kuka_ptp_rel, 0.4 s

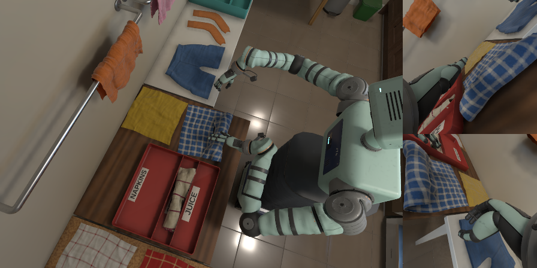R joints 50 49 -21 97 89 -92 27, 579 -215 107, 0 0 -100, 80 60 0, 25, tips 13 20 104, 18 58 105, 3 58 105. L joints 58 35 -62 123 45 -120 121, 487 50 64, 31 0 -95, -95 0 -31, 25, tips 47 -87 62, 22 -120 82, 3 -129 85. Torso joints 202. Base. Camera 559 425 1024, 4 -38 -92, -95 -31 8

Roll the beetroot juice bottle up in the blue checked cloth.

R: PTP_REL {A1 0.83, A2 -0.09, A3 1.82, A4 -7.40, A5 10.41, A6 -1.12, A7 -19.05}
R: GRIP(24.8)
L: PTP_REL {A1 -2.73, A2 -1.66, A3 -5.26, A4 0.24, A5 -9.97, A6 -0.11, A7 2.89}
L: GRIP(25.2)
L: SET_thumb({thumb_x -0.3, thumb_y 0.0, thumb_z 0.0})
